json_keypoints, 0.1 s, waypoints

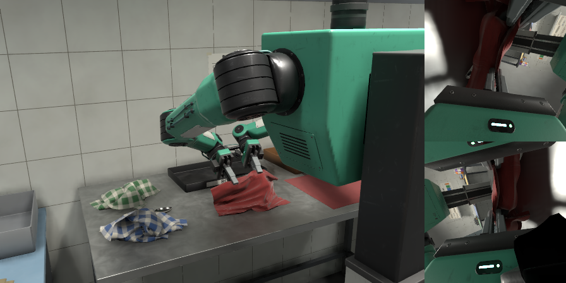R 495 -95 101, -86 24 -45, 45 -7 -89, 6. L 500 8 79, -88 4 -48, -47 8 88, 5. Base. Camera -508 642 567, 85 -46 -27, -48 -87 -3
{"right": {"points": [598.2, -124.2, 155.3, 489.3, -94.3, 112.6, 501.0, -96.1, 89.4]}, "left": {"points": [605.3, 2.4, 136.5, 494.1, 8.7, 90.3, 505.9, 6.8, 68.3]}, "base": [0.0, 0.0, 0.000]}

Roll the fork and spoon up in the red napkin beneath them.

{"right": {"points": [594.1, -123.9, 156.6, 483.0, -94.7, 119.6, 493.4, -96.1, 96.2]}, "left": {"points": [598.3, 5.0, 137.7, 484.8, 10.5, 97.0, 495.4, 8.9, 74.7]}}
